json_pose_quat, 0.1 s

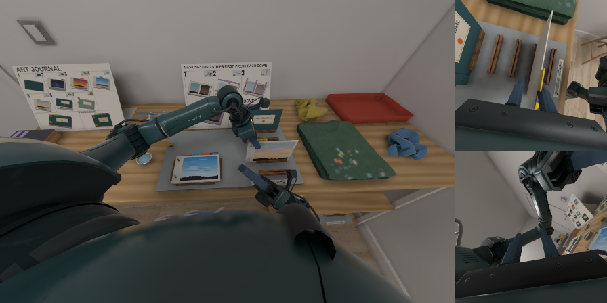R 333 70 179, 3 84 54, 59 42 -69, 36. L 504 75 124, 20 -45 -87, -91 -42 1, 28. Base. Head 22 50. Camera 101 29 537, 60 24 -77, 38 -93 0
{"right": {"position": [0.333, 0.070, 0.179], "rotation": [0.830, -0.462, -0.136, -0.280], "gripper": 0.036}, "left": {"position": [0.504, 0.075, 0.124], "rotation": [0.141, 0.816, -0.518, 0.213], "gripper": 0.028}, "base": [0.000, 0.000, 0.000], "head": [0.385, 0.872]}

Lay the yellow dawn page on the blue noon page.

{"left": {"position": [0.505, 0.072, 0.119], "rotation": [0.141, 0.816, -0.517, 0.214]}, "head": [0.384, 0.871]}
